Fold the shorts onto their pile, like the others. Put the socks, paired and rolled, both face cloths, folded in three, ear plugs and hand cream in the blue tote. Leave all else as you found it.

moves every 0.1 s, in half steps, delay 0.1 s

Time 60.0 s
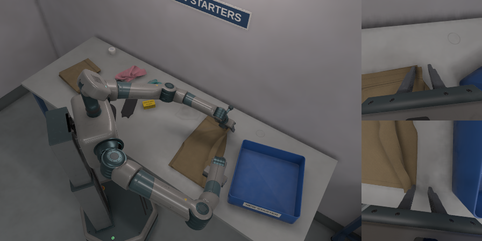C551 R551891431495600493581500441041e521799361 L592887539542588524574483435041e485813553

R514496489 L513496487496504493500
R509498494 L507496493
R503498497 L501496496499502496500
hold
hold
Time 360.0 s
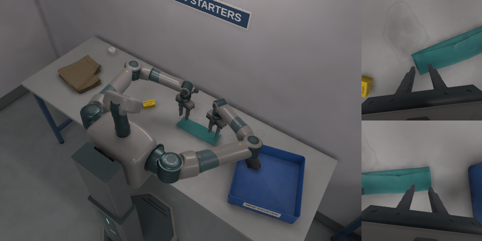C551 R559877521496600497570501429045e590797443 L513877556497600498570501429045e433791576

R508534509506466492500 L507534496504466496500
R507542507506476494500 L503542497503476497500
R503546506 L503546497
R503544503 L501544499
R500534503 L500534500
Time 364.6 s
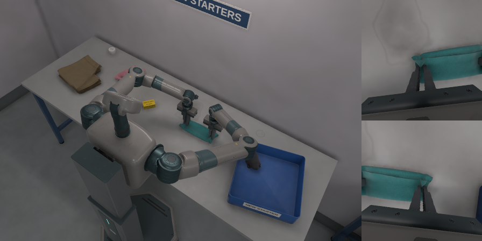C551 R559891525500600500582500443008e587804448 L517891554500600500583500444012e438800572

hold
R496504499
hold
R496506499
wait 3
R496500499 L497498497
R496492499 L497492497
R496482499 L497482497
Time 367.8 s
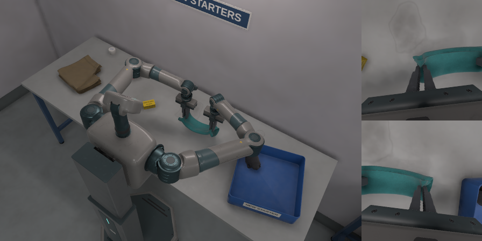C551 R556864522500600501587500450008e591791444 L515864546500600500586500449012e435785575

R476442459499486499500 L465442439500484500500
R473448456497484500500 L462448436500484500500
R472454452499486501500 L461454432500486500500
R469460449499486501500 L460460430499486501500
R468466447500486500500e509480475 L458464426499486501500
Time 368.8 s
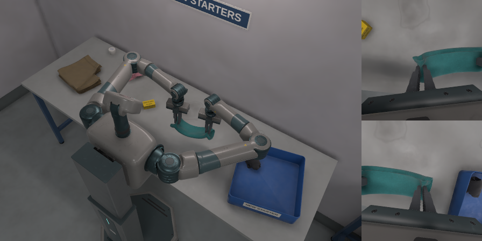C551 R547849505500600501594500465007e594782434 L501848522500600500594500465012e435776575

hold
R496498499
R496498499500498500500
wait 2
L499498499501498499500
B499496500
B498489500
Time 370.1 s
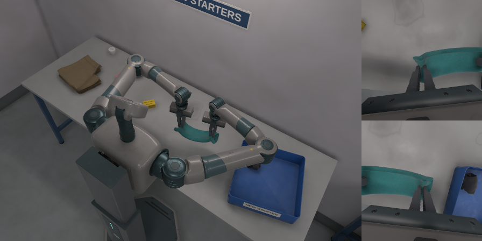C551 R554848497500600501594500465007e602781426 L509848514500600500594500465012e443775567

B492446500
B491441500
B491437500
B490433500
B489430500
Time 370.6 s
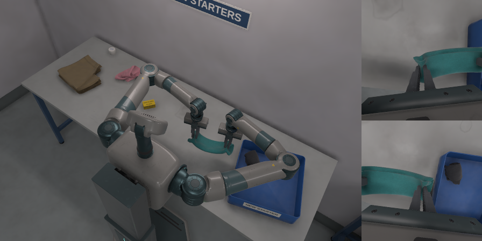C551 R575848476500600501594500465007e623781405 L530848494500600500594500465012e464775547

B489428500
B489427500
B489427500
B489428500
B490429500
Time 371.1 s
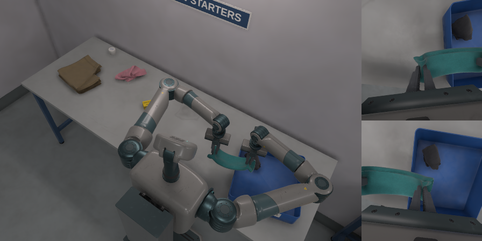C551 R603849449500600501594500465007e650781379 L557848466500600500594500465012e491775520

B490432501
B491436501
B491440500
B492445500
B492451500
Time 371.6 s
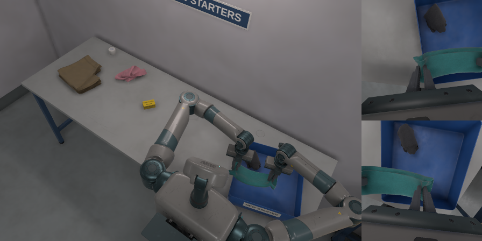C551 R628849424500600501594500466007e675781354 L582848442500600500594500465012e516775495

B494457500
B495464500
L496498501 B496472500
B496480500
B498487500
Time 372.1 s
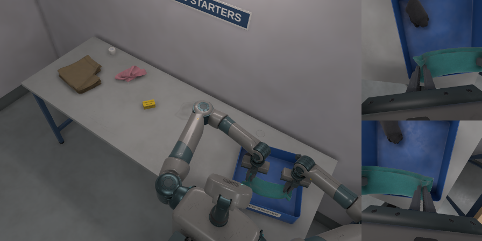C551 R643849409500600501594501466007e691781339 L598848426500600500594500465012e531775480

hold
hold
hold
hold
hold
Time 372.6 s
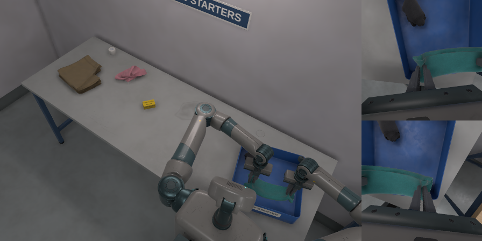C551 R645849407500600501594500466007e693781337 L599848425500600500594500465012e533775477

R499500496 L499500496
R496510496 L496512496
R494524494 L493526493
R493542490 L492544489
R493556487 L492556486
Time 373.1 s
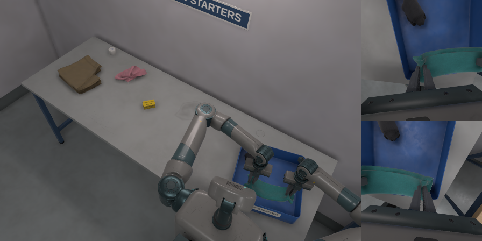C551 R645850407500600501594500466007e693782336 L599850424500600500594500465012e534777477

R494564486 L492564486
R494566489500500500500 L493566490
R494568491 L493568493
R497568494 L496568496
R497568497 L494570497
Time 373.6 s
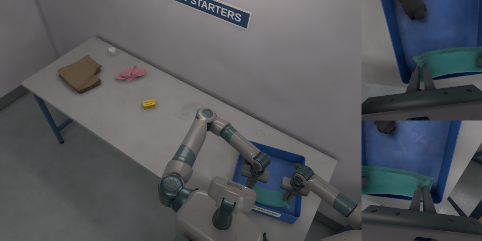C551 R645863404500600500594500465007e693790335 L598863422500600500594500465012e535785477

R499568499 L496570499
R499568499 L494570500e500544494
R499570499500500500500 L494570500
R499570499e493534504 L496568501
R499568499 L497568500
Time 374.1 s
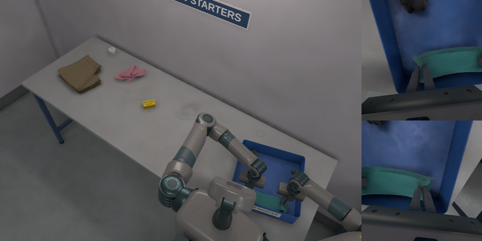C551 R645877404500600500594500465007e692798335 L598877421500600500594500465012e535795476

R499556499 L497556500
R499542499 L496544499
R499524499 L499524499
hold
hold
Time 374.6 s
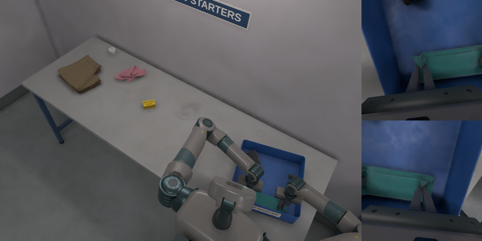C551 R645888404500600500594500465007e691803335 L598888422500600500594500465012e535802475

hold
L497500500
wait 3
R496498501
hold
hold
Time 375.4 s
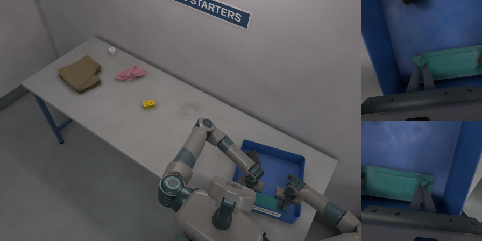C551 R645889404500600500594500465007e691804335 L598889422500600500594500465012e534802475

hold
hold
R501500499500500500510 L494500500500500500510
R507500496500500500519 L491500503500500500518
R511500494 L487500504
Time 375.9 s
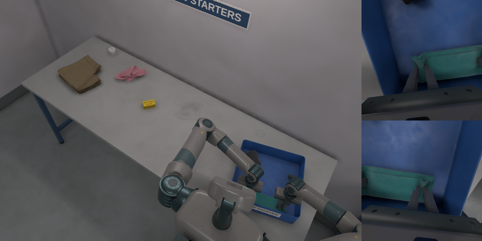C551 R645889404500600500594500465026e691804335 L598889422500600500594500465030e534802475

R511498494500500500510 L484498504500500500509
R511498494 L484498504
R511498494500500500509 L484498504500500500510
R513498493 L484500504
R511498494 L484500504
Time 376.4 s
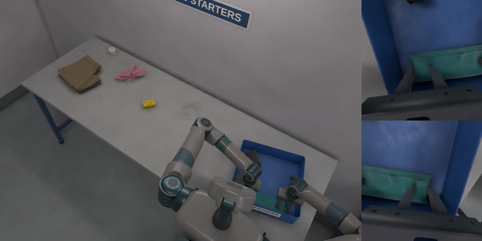C551 R647889403499600500594501465045e692803333 L595889423500600500594500465049e532802476

hold
R503498497
hold
hold
L497498500
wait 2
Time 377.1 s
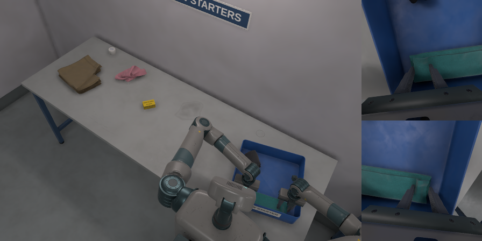C551 R649889403499600500594501465045e692803331 L594889423500600500594500465049e530802476

R500484500 L497484500
R500468500500500497500 L494468500500500500497
R500446500 L493448501
R500434500 L493434501e496454510
R500424500 L493424504e496446510
R503422500 L494422506
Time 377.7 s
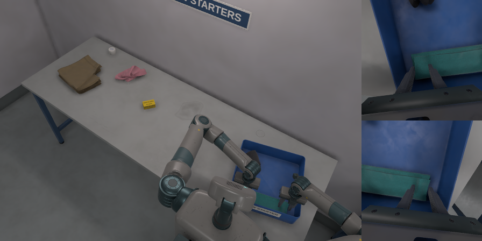C551 R649882403500600500594500465045e693799331 L593882423500600500594500465046e530798478

R503420500 L494422506
R504422501 L494422506
R506420503 L494422506
R507422504 L494420506
R508420503 L496422504
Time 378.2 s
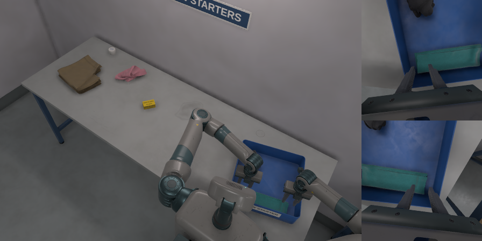C551 R651867403501600500594500465045e694791331 L592867425500600500594500465046e528787479

R508424503 L497424506
R507434501e501464501 L497436506
R506450500 L497450506
R503470500 L497470503
hold
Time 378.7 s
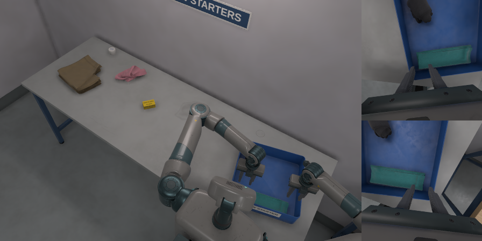C551 R652853404500600500594500465045e695784330 L592853426500600500594500465046e527778480

hold
hold
hold
L497498500
B500503500
B501507500
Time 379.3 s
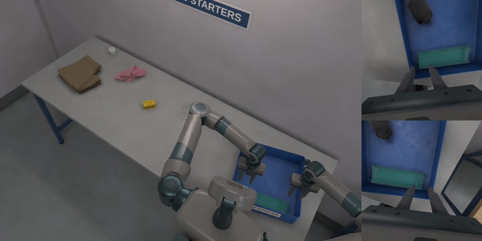C551 R653851404500600500594500465045e695783330 L592851426500600500594500465046e527777480

B501512500
B502517500
B502523500
B503528500
B503532500
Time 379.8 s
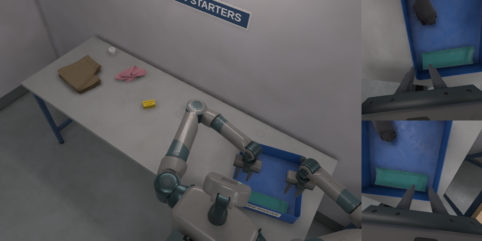C551 R648851409500600500594500465045e689783335 L587851431500600500594500465046e521777485

B503536500
B504541500
B504546500
B505550500
B505554500
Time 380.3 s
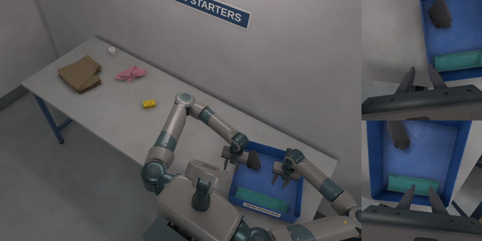C551 R633851422500600500594500465045e674783348 L572851444500600500594500465046e506777498

B506557500
B505560500
B506563500
B506567500
B507569500
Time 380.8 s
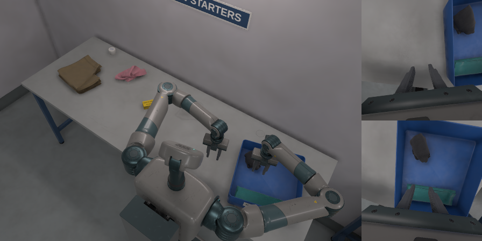C551 R610851442500600500594500465045e651783369 L549851465500600500594500465046e483777518

B507571500
B507573500
B507575499
B507576499
B507576500
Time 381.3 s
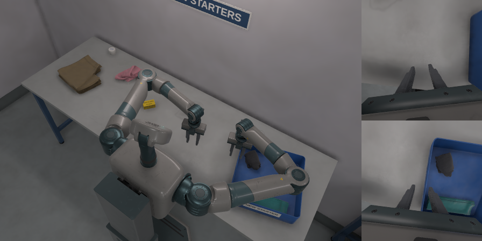C551 R581851467500600500594500465045e623783394 L521851490500600500594500465046e455777544

B507577500
B507577500
B507577500
B507576500
B507576500
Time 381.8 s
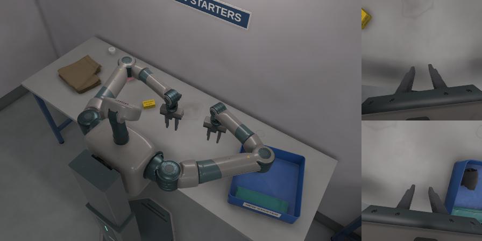C551 R551851494500600500594500465045e593783420 L490851517500600500594500465046e425777571

B507574500
B507572500
B507570500
B507569500
B506566500
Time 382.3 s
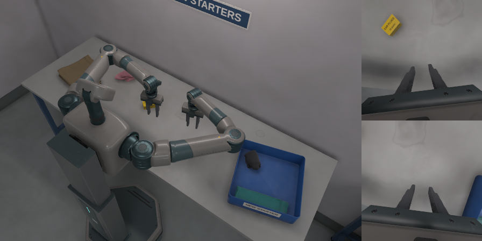C551 R522851520501600500594500465045e564783446 L461851543500600500594500465046e396777596

B506563500
B506560500
B505557500
B505553500
B505548500
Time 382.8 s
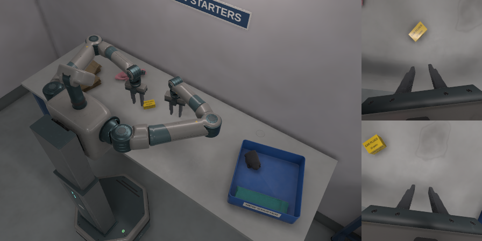C551 R497851542501600500594499465045e539783468 L436851565500600500594500465046e371777618

B504544500
B503540500
B503536500
B503531500
B503526500
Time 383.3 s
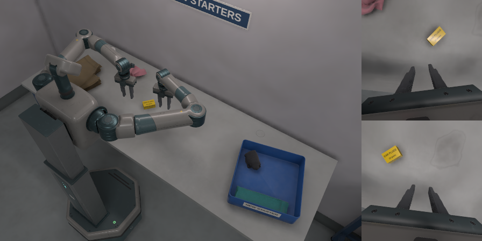C551 R480851557501600500594499465045e522783483 L419851580500600500594500465046e354777634

B502521500
B502517500
B501512499
hold
hold
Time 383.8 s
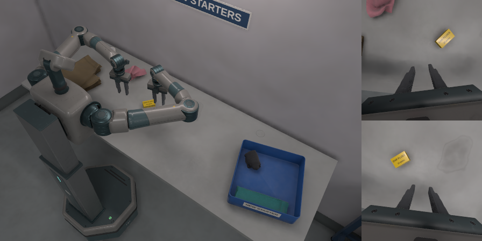C551 R472851565501600500594499465045e514783490 L411851587500600500594500465046e346777641

R501498496
hold
hold
hold
L498500521501508499500
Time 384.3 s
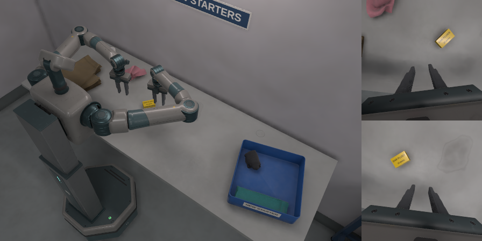C551 R473851564500600500594500465045e514783490 L412851587500600500594500465046e346777641

L501500544503516497500
L504502572503526497500
L504504592504534496497
L503508603506540497500
L502510607507542496500
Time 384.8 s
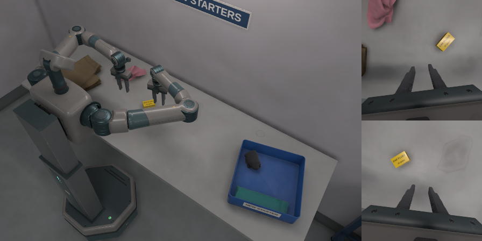C551 R472851564500600500594500465045e514783490 L412851596501600501589499454043e341777642

L501512606507542496500
L501514603507540496500
L498516600506540494500
L495518598506542494496e455508508
L492520595504542499500e462506507
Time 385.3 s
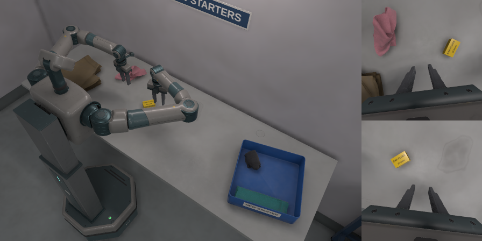C551 R472851564500600500594500465045e514783490 L413854618504600504572499430043e331779645

L488522593501542501500
L487524589501542504500
L484528589499542504496
L482532588499542504500
L481536586497540506500
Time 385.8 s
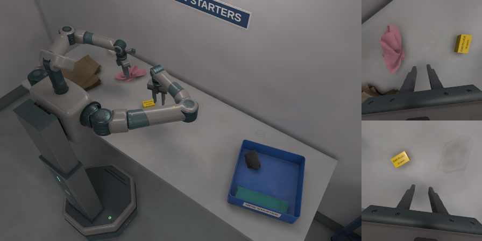C551 R472851564501600500594500465045e514783490 L411859637505600503548500412035e324781646

L478540583500540506500
L477542579500540506500
L478536566500534506500
L483528551500526503497
L487516530500516503500
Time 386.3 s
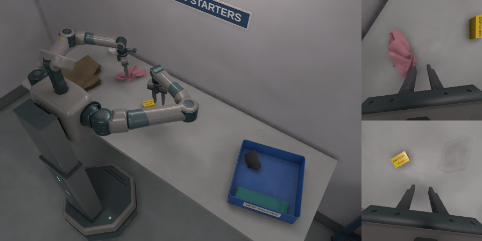C551 R472851564501600500594500465045e514783490 L407867654501600500522500402035e323786646

L493508513
hold
hold
hold
hold
hold
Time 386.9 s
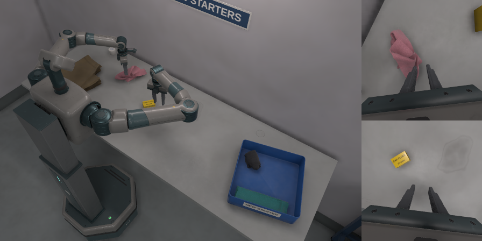C551 R472851564501600500594500465045e514783490 L406870658500600500515500401032e323787646

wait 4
L486498503501498499504e496494501
L470498510501494499511
L452502517500488500500
L440508522500484500508
L436516526500480500500
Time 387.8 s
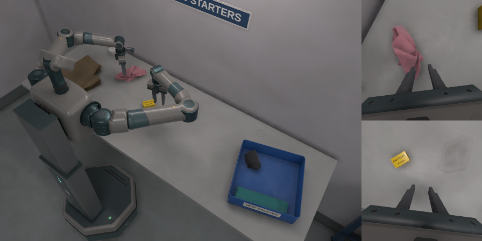C551 R472851564500600500594500465045e514783490 L402870659500600500519500402051e319786646

L435522528500478500510
L438532528500476500500
L442538524500476500500
L453550521500482500500
L463558517
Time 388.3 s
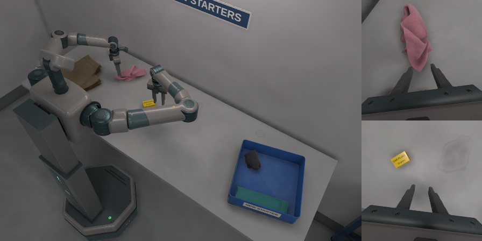C551 R472851564501600500594500465045e514783490 L389876665500600500534500406061e309789646

L477566511e496530496
L486568506e504530496
L493560501
L497546500
L499528499
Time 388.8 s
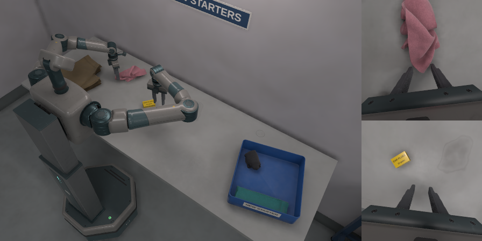C551 R472851564501600500594500465045e514783490 L385889667500600500537500407061e307794645

hold
hold
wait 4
L499500499
L499502499
L499504499
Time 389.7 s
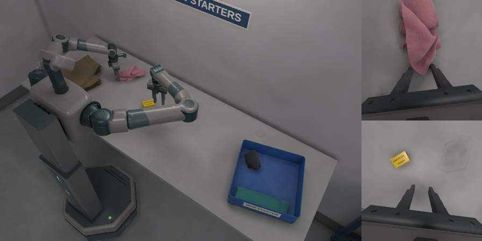C551 R472851564501600500594500465045e514783490 L385892667500600500537500407061e307797645

L499504499
L499504499
hold
hold
L499502499500500500492
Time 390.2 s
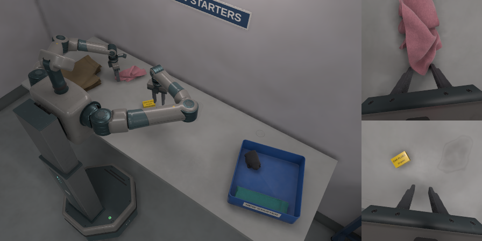C551 R472851564501600500594500465045e514783490 L385893667500600500537500407060e307797645

hold
hold
hold
L499502499501500501492
hold
L499502499501500501492
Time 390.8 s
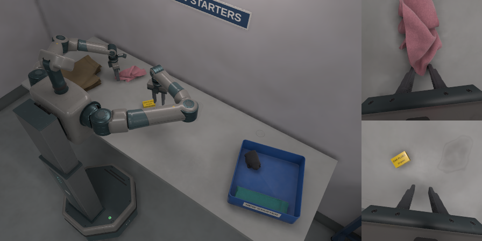C551 R472851564501600500594500465045e514783490 L385893667501600500537499407045e307797645

hold
L497502500500500500493
hold
L497502500500500500492
hold
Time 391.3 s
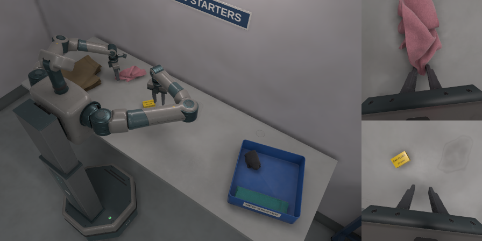C551 R472851564501600500594500465045e514783490 L385893667500600500537500407030e307797645

L497500500501500501492
L497502500
L497502500501500501493
hold
L497502497500500500495
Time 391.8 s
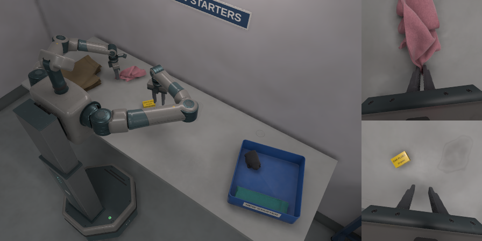C551 R472851564501600500594500465045e514783490 L385893667500600500536500407010e308797645

L497502497500500500495
hold
hold
hold
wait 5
R497498500504496499504 L503480500
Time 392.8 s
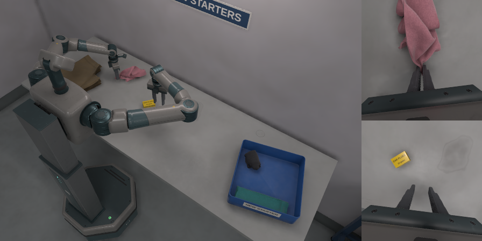C551 R472851564501600500594500465045e514783490 L385893667501600500536500407008e307797645

R496496504509494497507 L510456501501498499500
R493494507516488496500 L518426504
R491492508520486494504 L527404504501498496500
R487492510524482493500 L530390504
R487492513525482495503 L530386502501500496500e514446506
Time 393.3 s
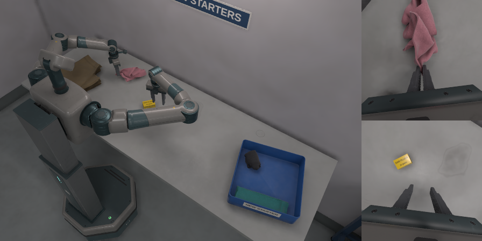C551 R471850566503600508596500471056e514783488 L389882668502600501537500407008e307793645

R486492514525482495500 L530384499501500496500
R487492515525482495500 L528384495501500496500
R484492515527482496500 L528384492503500494500
R483492517527484496500 L530384490503500492500
R481492518528484497500 L530384488506500489500e503450500
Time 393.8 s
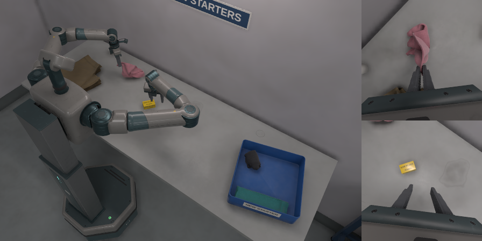C551 R469849569504596527599500483059e515785483 L395858668505600502537500407008e308782646

R481490521530482499500 L531384486504500487500e501448499
R480490522530482499500 L531386486504500487500
R480490522530482499500 L531386486504502487500
R479490524530484499500 L533386485504502487500
R477492525530484499500 L534384486504502487500
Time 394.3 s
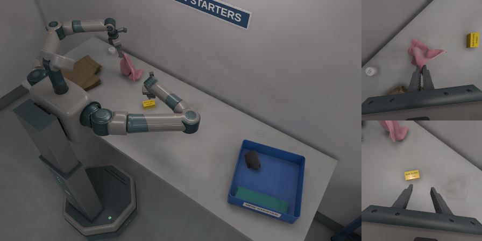C551 R465847574501589545600501495059e516788476 L401835666514599506536500407008e308772646

R474492525530482499500 L533386485504500487500e511450494
R474492525530482499500 L533386485506500486500
R473492527533480502500 L530386482506502486500
R471492528534480503500 L527386476506504486500
R469492528535478505500 L524386473504504487500
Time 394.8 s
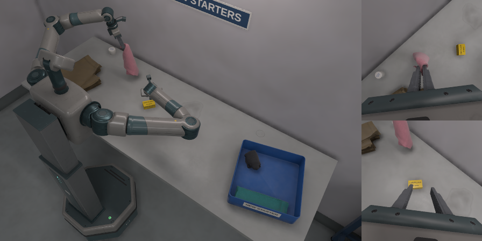C551 R460846579495578563600501508059e515793470 L408813663523597509536500407008e309762645

R469490528535478505500 L521386468504504487500
R464490529537478506500 L520390461504504484500e501456490
R462490532538478507500 L520396452504504484500e503454489
R459490535537478509500 L524408442506502486500
R454488536535480510500 L532420430504502487500
